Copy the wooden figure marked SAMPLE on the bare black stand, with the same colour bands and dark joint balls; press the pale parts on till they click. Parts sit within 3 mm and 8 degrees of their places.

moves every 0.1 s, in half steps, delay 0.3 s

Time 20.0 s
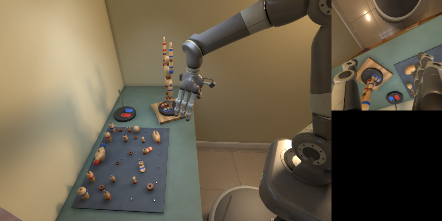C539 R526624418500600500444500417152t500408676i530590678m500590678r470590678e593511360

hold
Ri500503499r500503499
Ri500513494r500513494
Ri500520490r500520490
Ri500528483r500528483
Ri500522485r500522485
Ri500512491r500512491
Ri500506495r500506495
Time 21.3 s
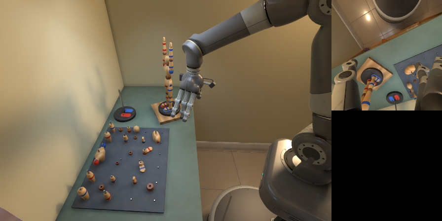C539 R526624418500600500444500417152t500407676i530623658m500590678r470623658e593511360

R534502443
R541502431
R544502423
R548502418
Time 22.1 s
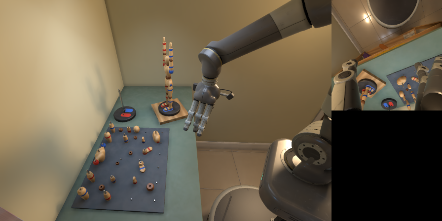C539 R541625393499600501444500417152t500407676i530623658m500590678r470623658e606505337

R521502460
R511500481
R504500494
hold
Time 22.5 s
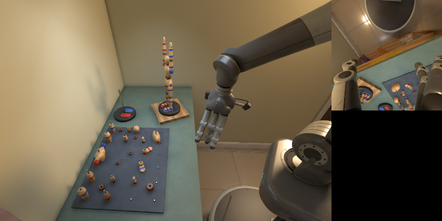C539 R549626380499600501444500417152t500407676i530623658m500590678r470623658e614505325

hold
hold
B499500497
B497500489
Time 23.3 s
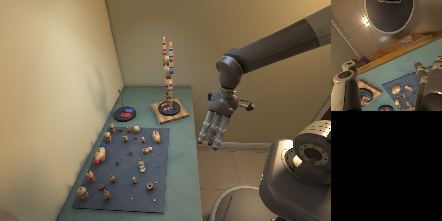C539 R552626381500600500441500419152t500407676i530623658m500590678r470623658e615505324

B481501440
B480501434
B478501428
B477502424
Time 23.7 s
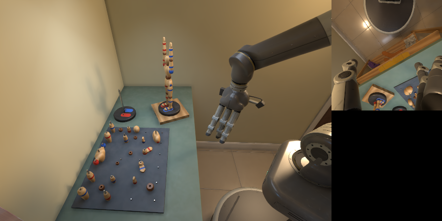C539 R568626387500600500429500430152t500407676i530623658m500590678r470623658e621505322

B477502422
B477502425
B478502427
B479502430
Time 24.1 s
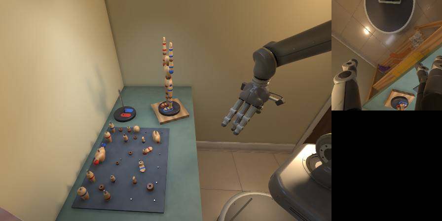C539 R592626392500600500415500448152t500407676i530623658m500590678r470623658e628505316

B480501435
B482501443
B485501450
B488501459
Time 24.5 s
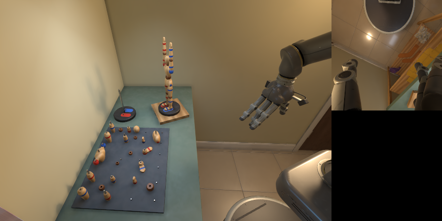C539 R614626392500600500405500468152t500407676i530623658m500590678r470623658e633505309

B491501469
B494501480
R498500500
B506500496
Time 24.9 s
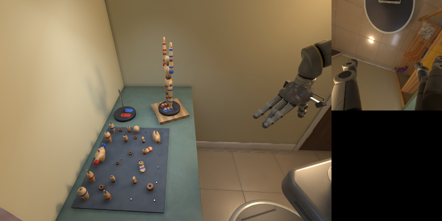C539 R627626389500600500402500480152t500407676i530623658m500590678r470623658e636505305

B517500493
B528500487
B539500481
B548499476
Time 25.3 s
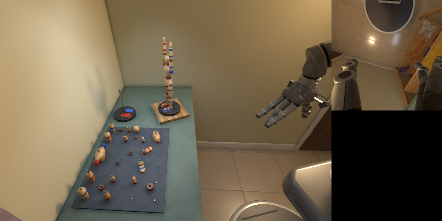C539 R629626392500600500402500482152t500407676i530623658m500590678r470623658e635505308

B555499473
B560499473
B563498472
B564498471
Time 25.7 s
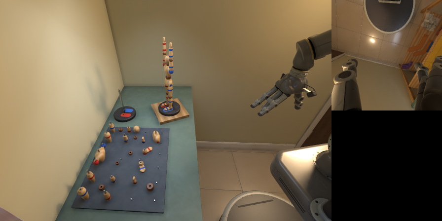C539 R631626413500600500401500488152t500407676i530623658m500590678r470623658e633505328

B561498474
B556499476
B550499479
B541499482
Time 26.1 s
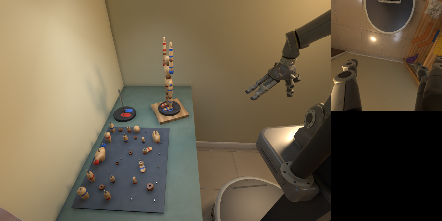C539 R637626441500600500400500497152t500407676i530623658m500590678r470623658e631505356

B530499487
B519500493
hold
B501500504
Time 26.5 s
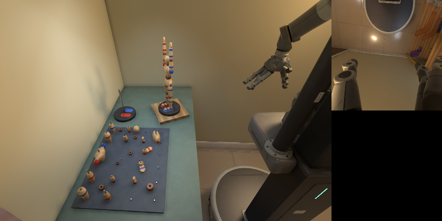C539 R642626459500600500400500502152t500407676i530623658m500590678r470623658e632505375

B501500512
B503500519
B505500525
B506500531
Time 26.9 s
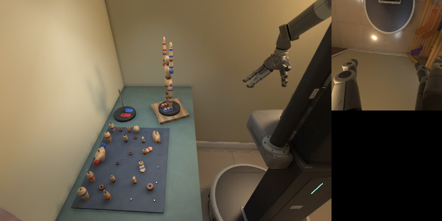C539 R641626461500600500400500501152t500407676i530623658m500590678r470623658e632505377

R498500500 B507500537
B508500543
B510500549
B511500554
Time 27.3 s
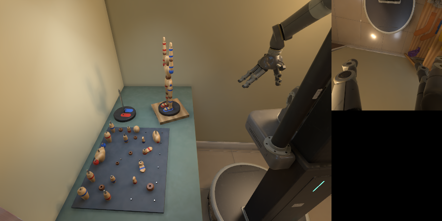C539 R633626464500600500400500492152t500407676i530623658m500590678r470623658e631505379

B511500559
B512500564
B514501568
B515501572
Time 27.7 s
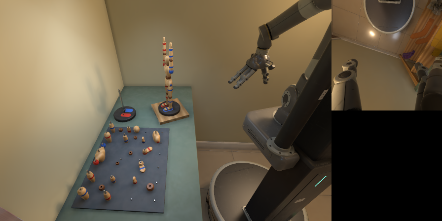C539 R617626466500600500403500476152t500407676i530623658m500590678r470623658e629505383

R498500500 B514501574
B515501577
B516501580
B516501581
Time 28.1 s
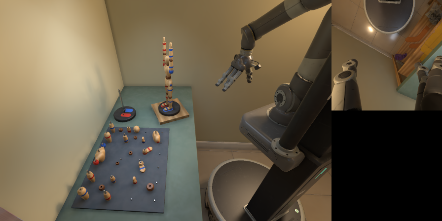C539 R595626466500600500410500456152t500407676i530623658m500590678r470623658e625505387

B516501583
B516501583
B517501584
B517501582
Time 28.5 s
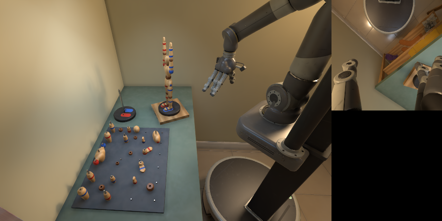C539 R572626459500600500424500435152t500407676i530623658m500590678r470623658e620505390

B516501582
B515501580
B515501578
B515501575
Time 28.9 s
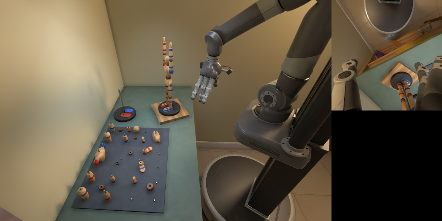C539 R550626447500600500443500418152t500407676i530623658m500590678r470623658e614505392

B515501571
B514501567
B512501564
B511501559
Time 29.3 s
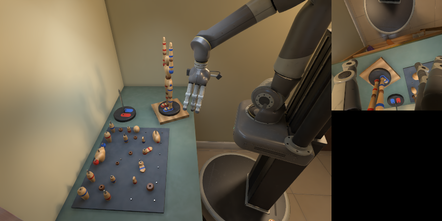C539 R534626431500600500464500407152t500407676i530623658m500590678r470623658e609505393

B511501553
B510501548
R500500502 B508501542
B507501536
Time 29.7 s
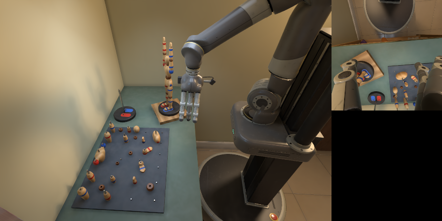C539 R523626416500600500482500402152t500407676i530623658m500590678r470623658e604505393

B506501530
B505500523
B503500516
R500500502 B502500510
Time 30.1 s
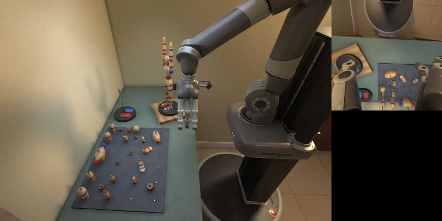C539 R518626406500600500493500400152t500407676i530623658m500590678r470623658e602505392

hold
hold
hold
hold
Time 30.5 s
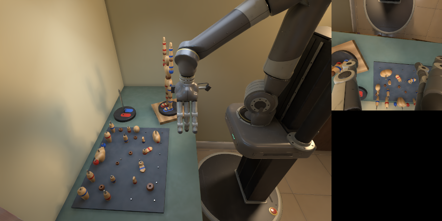C539 R517626403500600500496500400152t500407676i530623658m500590678r470623658e601505392

R500494500e500494500
R500482500e500482500
R500470500e500470500
R500462500e500462500
R500454500e504460498
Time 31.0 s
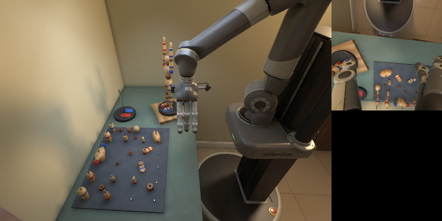C539 R517625403500600500496500400152t500407676i530623658m500590678r470623658e601504392

R500450500e506460498
R500452500e504460500
R500458500e500460500
R500460500e500460500
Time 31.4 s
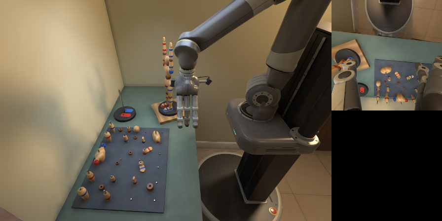C539 R517615403500600500496500400152t500407676i530623658m500590678r470623658e602495391

R500462500e498460500
R500462500e498460500
R500460500e500460500
R500460500e498460500
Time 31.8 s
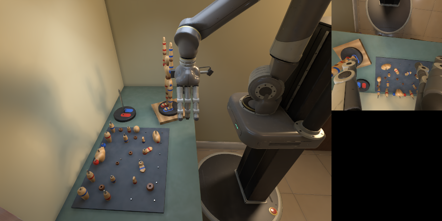C539 R517606403500600500496500400152t500407676i530623658m500590678r470623658e602486391

R500462500e498460502
R500462502e498460502
R500458502e500460500
R500460500e498460500
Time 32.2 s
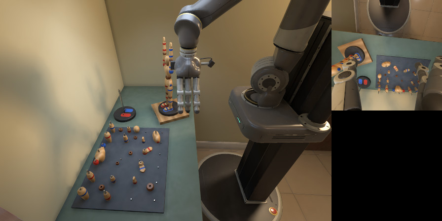C539 R517597403500600500496500400152t500407676i530623658m500590678r470623658e602477391

R500460498e498460500
R500460500e500460500
R500460500e500460500
R500466500e496460502
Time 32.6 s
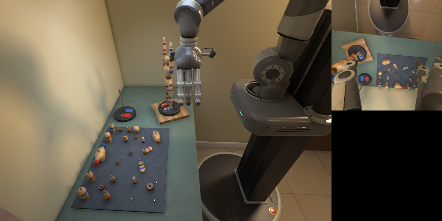C539 R517588403500600500496500400152t500407676i530623658m500590678r470623658e602468391

R500478500e490462503
R500490500e494478502
hold
hold
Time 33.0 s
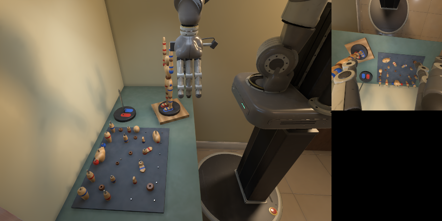C539 R517580403500600500496500400152t500407676i530623658m500590678r470623658e601459392

hold
hold
R486506503t500502500m500499500
R470516506500498502500t500510500m500490500
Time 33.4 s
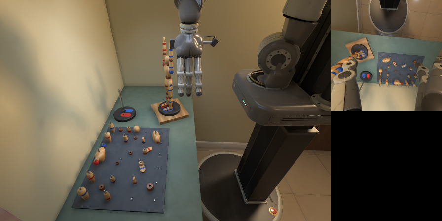C539 R517579403500600500496500400152t500407676i530623658m500590678r470623658e601459392

R445532510500494502500t500512500m500488500
R423544514500492504500t500511499m500489499
R405552517498490506500t500509499m500490499
R397556518499490508500t500507500m500489500
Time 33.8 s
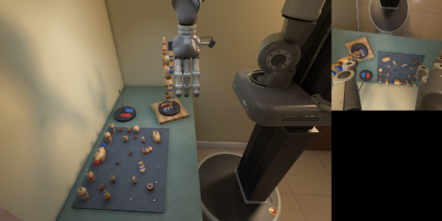C539 R513582404499600500497500400146t500414677i530623658m500584679r470623658e592459396

R395560518501490508500t500506500m500488500
R393560518501490508500t500506500m500488500
R391560518499490508500t500507500m500488500
R393558520499490508500t500508500m500488500
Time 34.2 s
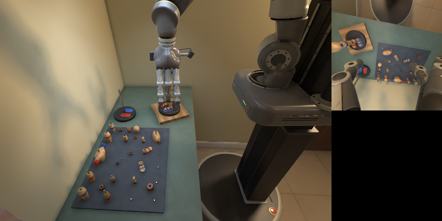C539 R492594407497600499505499400122t500424676i530623658m500570678r470623658e567463406

R395558520501490508500t500508499m500488500
R395558518501490510500t500509499m500488500
R393560518501490510500t500509500m500488500
R393560520501490508500t500509500m500488500
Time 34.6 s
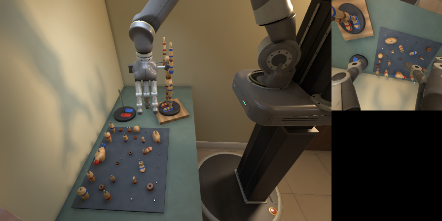C539 R468607411493600498512499401099t500432676i530623658m500555678r470623658e544475414

R393560520499490508500t500510500m500488500
R395558520499490510500t500510500m500488500
R401558517501492510500t500510500m500495500
R409556515501492508500t500512500m500495500
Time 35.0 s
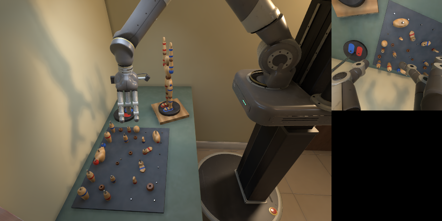C539 R444621415489599497520499402075t500442676i530623658m500541678r470623658e526491420

R431552513500494506500t500512500m500496500
R457544509500496506500t500512500
R478528504t500512500
R492516501t500502499m500495499
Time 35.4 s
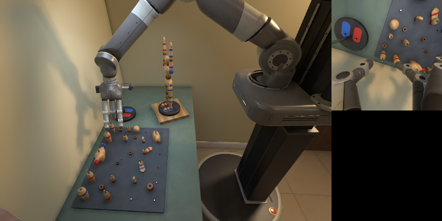C539 R423634418486599495526499403055t500454676i530623658m500532678r470623658e513510423

Rt500508498i500498501m500485496r500498501
R500502500t500502500i500501499m500499500r500501499
Rt500509499i500500499m500493498r500500499
Rt500502501i500505496m500509502r500505496
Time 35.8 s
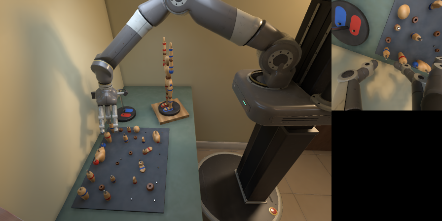C539 R419640419484599495527500404041t500464676i530623658m500528678r470623658e511514423

hold
Ri500503497r500503497
R500506502i500504496m500503501r500504496
R500516502i500504496r500504496
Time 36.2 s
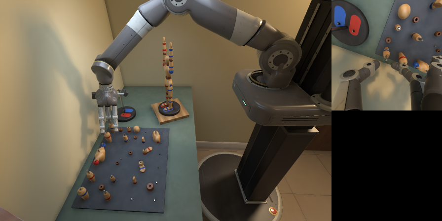C539 R419640419483598495527500404031t500469675i530620661m500524677r470620661e511514423

R502528502i500505496r500505496
R502536502
R502540500
R500536500i500501499r500501499
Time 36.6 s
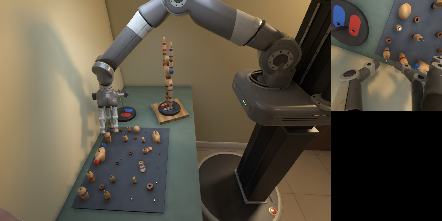C539 R419642419483598495527500404037t500468676i530621660m500529678r470621660e510516423

R500528500t500505500m500495500
R500518500
R500510500t500505500m500494500
Rt500505500m500494500
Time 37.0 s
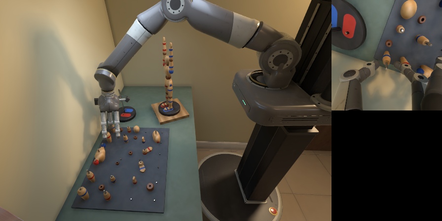C539 R419650419483599495527500404037t500468676i530625657m500529678r470625657e508520424

Rt500505500m500494500
Rt500505500m500494500
Rt500505500m500494500
Rt500503499m500494498
